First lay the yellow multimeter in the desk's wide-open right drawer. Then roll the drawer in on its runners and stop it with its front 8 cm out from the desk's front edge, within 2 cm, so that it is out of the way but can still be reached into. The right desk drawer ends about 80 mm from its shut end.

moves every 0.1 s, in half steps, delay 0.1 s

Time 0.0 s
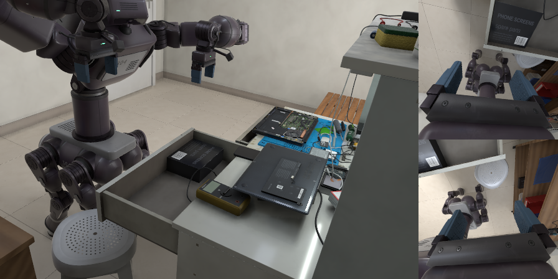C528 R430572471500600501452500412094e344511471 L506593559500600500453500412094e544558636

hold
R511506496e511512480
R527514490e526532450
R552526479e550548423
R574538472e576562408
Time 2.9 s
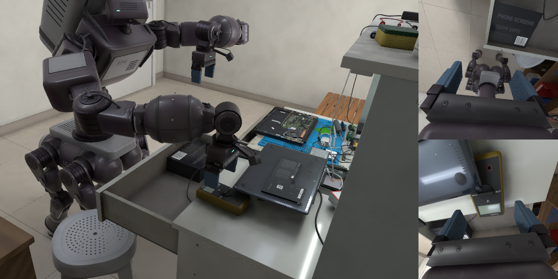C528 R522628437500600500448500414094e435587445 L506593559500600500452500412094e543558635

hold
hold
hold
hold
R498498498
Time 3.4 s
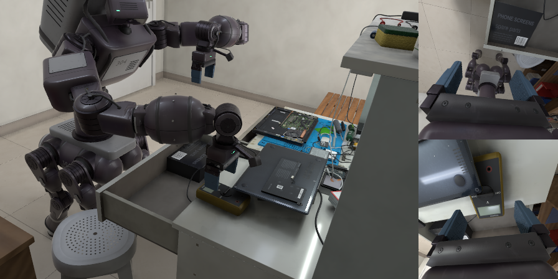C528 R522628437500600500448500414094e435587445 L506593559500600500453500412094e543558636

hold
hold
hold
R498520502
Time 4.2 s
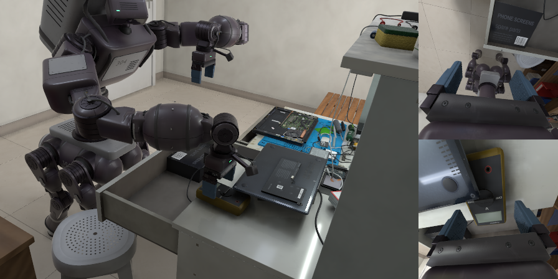C528 R521637437500600500448500414094e434590446 L506593559500600500453500412094e543558636

R498538502
R500522500
hold
hold
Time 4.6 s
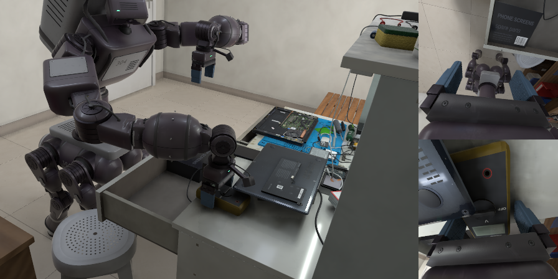C528 R520644438500600500448500415094e434594446 L506593559500600500452500412094e543558636

R500500500500500500460
R500500500500500500460
R500500500500500500460
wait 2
R500500500500500500460
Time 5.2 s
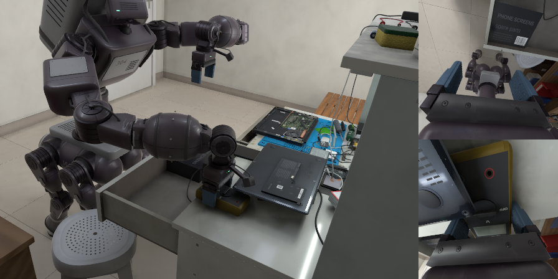C528 R520644438500600500448500415078e434594446 L506593559500600500453500412094e543558636

R498498502500500500490
R482494506500500500490
R463490510500500500490
R444488514
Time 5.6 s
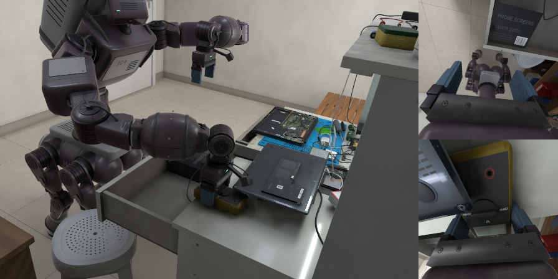C528 R518644439500600500448500415078e432594446 L506593559500600500452500412094e543558635

R434488518
R434482520
R441474517
R454468514
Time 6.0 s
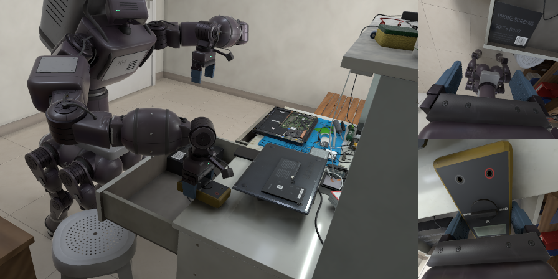C528 R505641442500600500448500415078e419593440 L506593559500600500453500412094e543558636

R467470509500500500500
R482480506
hold
hold
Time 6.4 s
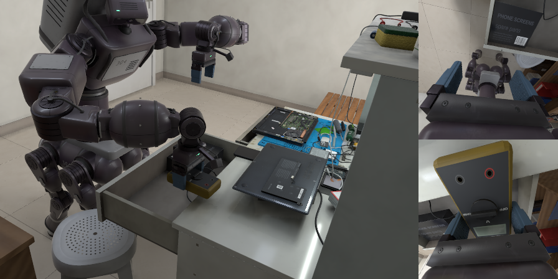C528 R499636444500600500448500415078e412589437 L506593559500600500452500412094e543558636

hold
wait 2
R502498500
R504498501
hold
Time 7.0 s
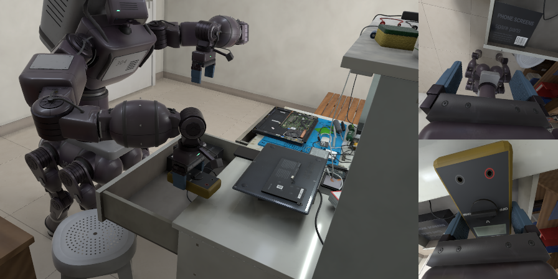C528 R499636444500600500448500415078e412589437 L506593559500600500452500412094e543558636

hold
hold
R480498506
R458500513498498500500
R432502520498496500500
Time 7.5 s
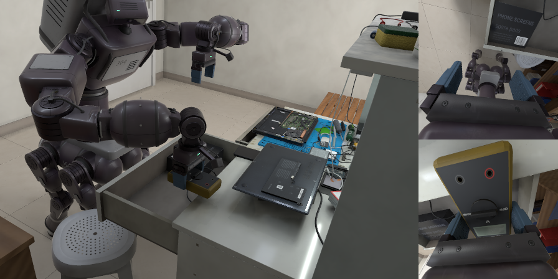C528 R498636445500600500448500415078e411589437 L506593559500600500452500412094e543558635

R417510524500496500500
R417532524502496500500
R428558521502496500500
R452582512500496500500
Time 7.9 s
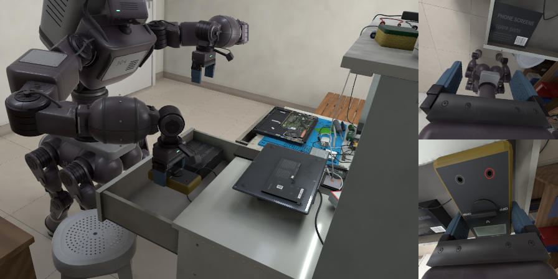C528 R482639449500600500450500413078e397585434 L506593559500600500453500412094e543558636

R474596506
R491602502
R498598500
R500580500
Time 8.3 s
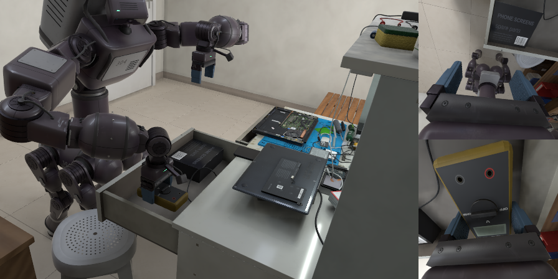C528 R475659451500600500452500412078e392592436 L506593559500600500453500412094e543558636

R500560500
R500542500
R500530500500500500516
R500516500
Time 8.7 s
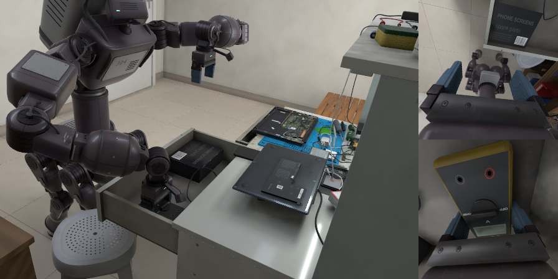C528 R475673451500600500452500412078e393600438 L506593559500600500452500412094e543558636

hold
hold
hold
hold
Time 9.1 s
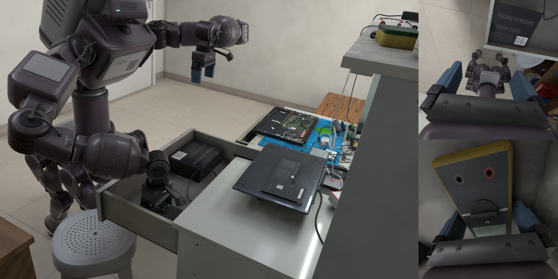C528 R475675451500600500452500412094e394601438 L506593559500600500453500412094e543558636

hold
hold
hold
R500480500
R500456500
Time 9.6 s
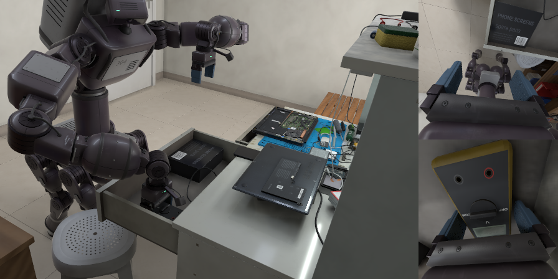C528 R475675451500600500452500412094e394601438 L506593559500600500453500412094e543558636

R502426500
R500410502
R492404506
R480410514
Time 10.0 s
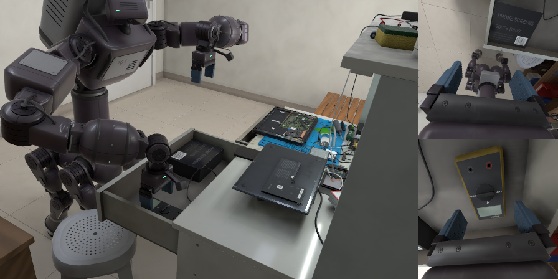C528 R475659451500600500452500412094e392593436 L506593559500600500452500412094e543558636

R458428530
R437450543
R420476556
R415492561
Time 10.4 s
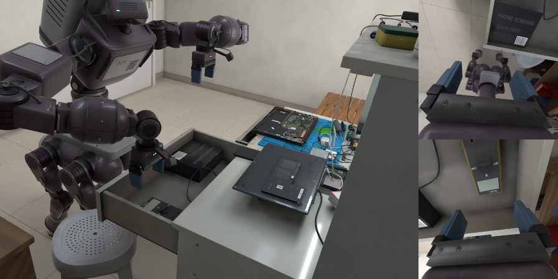C528 R465645458500600500452500413094e385582434 L506593559500600500452500412094e543558636

R410500562
R411502560
R417508557
R427516551
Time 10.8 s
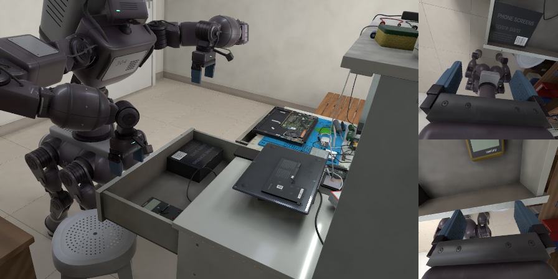C528 R446645471500600500451500413094e374571435 L506593559500600500453500412094e543558636

R447538537500500502500
R466556523
R483558511
R496546501
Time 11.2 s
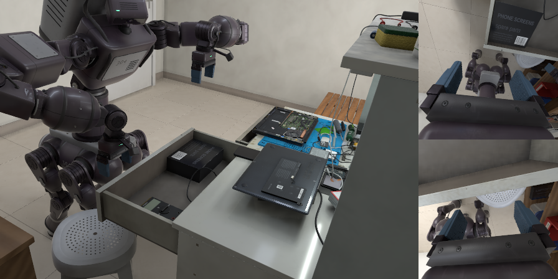C528 R436654479500600500451500413094e370570436 L506593559500600500453500412094e543558636

R500526500
hold
hold
hold
R514500493
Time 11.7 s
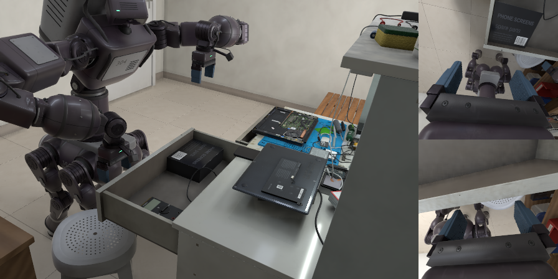C528 R436658479500600500451500413094e370576436 L506593559500600500452500412094e543558636

R526500485
R537498480
R545498475
R556498470
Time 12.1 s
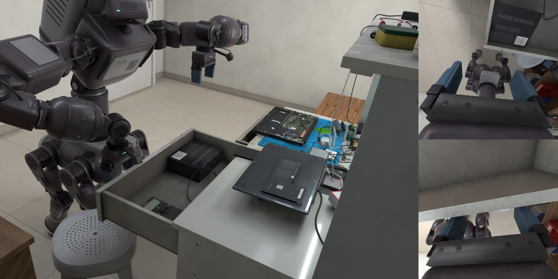C528 R440658476500600500451500413094e372578435 L506593559500600500453500412094e543558636

R575498459
R582498455
R582498455
R584498453
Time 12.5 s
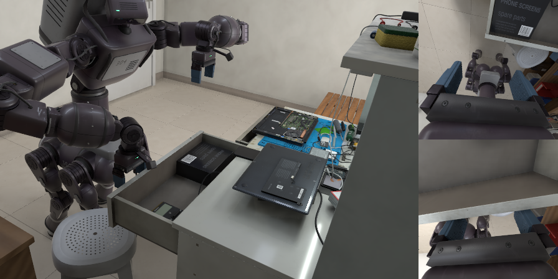C528 R452658470499600500453500412094e378585435 L506593559500600500453500412094e543558636

R584498453
R582496453
R580496454
R575496457
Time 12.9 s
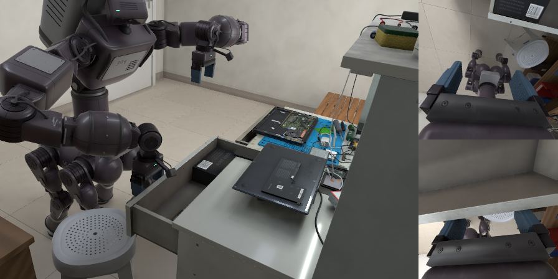C528 R468658461499600500453499412094e388592436 L506593559500600500453500412094e543558636

R566496462501502496500
R557496468
R547496472
R538496478
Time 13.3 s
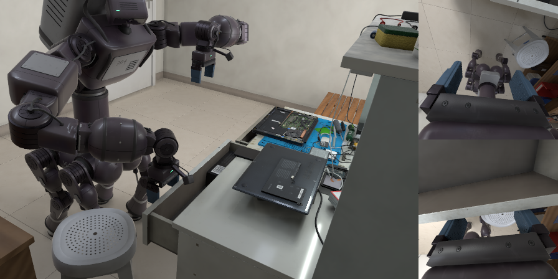C528 R481658454499600500453500412094e397596437 L506593559501600500453500412094e543558636

R529496482
R519496488
hold
hold
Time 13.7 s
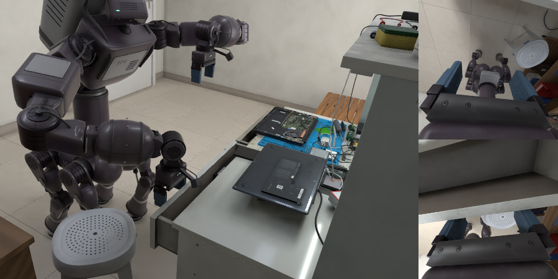C528 R486659452499600500453500412094e401598438 L506593559500600500453500412094e543558636

hold
R489490504
R470480516
R449460527500502500500
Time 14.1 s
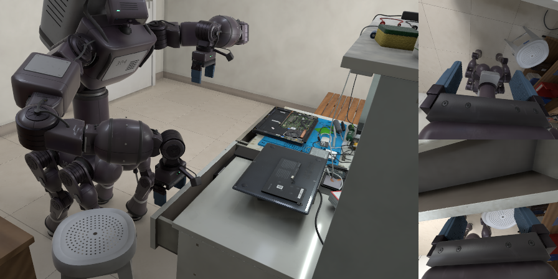C528 R484657452500600500452500412094e400597437 L506593559500600500453500412094e543558636

R442434532
R449416527
R458410521
R472424516
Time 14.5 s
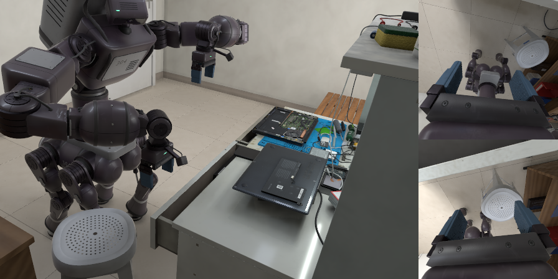C528 R474643458501600500452500412094e391588435 L506593559500600500453500412094e543558636

R481446512
R490472506
hold
hold
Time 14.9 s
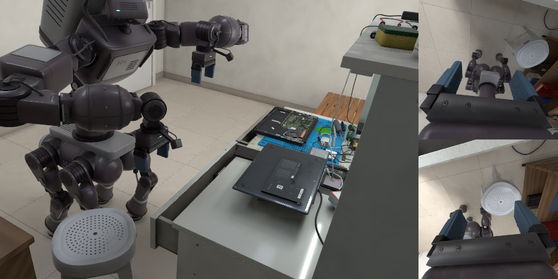C528 R470633460500600500451500413094e387580434 L506593559500600500453500412094e543558636

hold
hold
hold
hold
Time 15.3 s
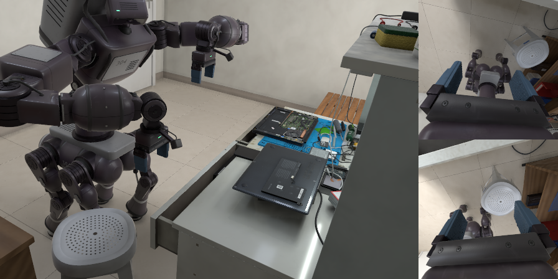C528 R470633460500600500452500413094e387580434 L506593559500600500452500412094e543558635

hold
hold
hold
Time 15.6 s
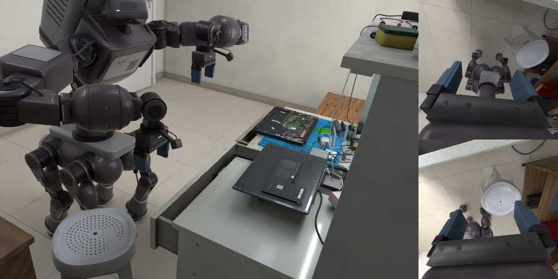C528 R470633460500600500452500413094e387580434 L506593559500600500452500412094e543558635

hold
hold
hold
hold
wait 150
done
